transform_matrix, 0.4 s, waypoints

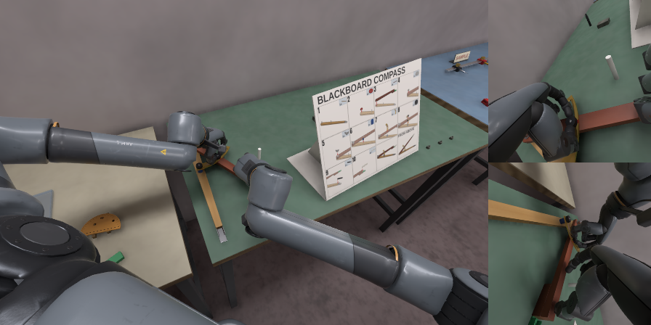R 496 171 49, 53 -13 -84, 36 93 8, 35, tips 17 11 123, 27 82 125, 6 44 75, -13 40 67. L 534 321 34, 0 0 -100, -99 -13 0, 6, tips 17 -29 107, 25 -59 109, 6 -45 64, -13 -42 57. Base. Head 25 49. Camera 118 32 569, 60 28 -75, 42 -91 0
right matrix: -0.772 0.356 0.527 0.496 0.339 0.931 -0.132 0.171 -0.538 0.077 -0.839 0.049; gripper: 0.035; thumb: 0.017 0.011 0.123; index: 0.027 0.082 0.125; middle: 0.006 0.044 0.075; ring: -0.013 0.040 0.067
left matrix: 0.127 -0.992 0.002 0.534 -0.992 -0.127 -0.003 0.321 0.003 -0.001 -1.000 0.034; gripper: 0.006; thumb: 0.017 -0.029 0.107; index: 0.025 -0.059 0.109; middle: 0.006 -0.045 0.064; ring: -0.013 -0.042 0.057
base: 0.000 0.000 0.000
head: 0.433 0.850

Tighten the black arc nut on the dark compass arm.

right matrix: -0.775 0.365 0.517 0.498 0.346 0.928 -0.137 0.168 -0.530 0.073 -0.845 0.037; gripper: 0.036; thumb: 0.025 0.010 0.124; ring: -0.013 0.041 0.067
left matrix: -0.151 -0.989 0.003 0.537 -0.989 0.151 -0.002 0.320 0.001 -0.003 -1.000 0.033; gripper: 0.000; thumb: 0.018 -0.037 0.104; index: 0.024 -0.050 0.104; middle: 0.006 -0.045 0.063; ring: -0.013 -0.041 0.057
